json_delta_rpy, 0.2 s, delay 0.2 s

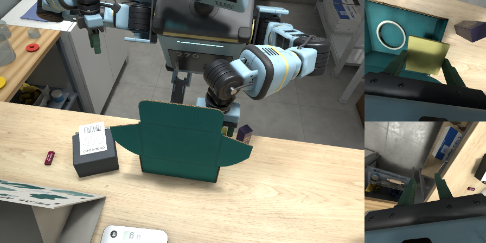R 296 -355 181, 14 -1 -99, 79 61 11, 40. L 577 82 132, 0 0 -100, 2 100 0, 75. Base. Camera 1080 55 765, -65 -8 -76, -15 99 3

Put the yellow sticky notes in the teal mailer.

{"left": {"position": {"x": -3.2, "y": -39.5, "z": 0.1}, "rotation": {"roll": 0.2, "pitch": 0.2, "yaw": 0.6}, "grip": 0.64}}
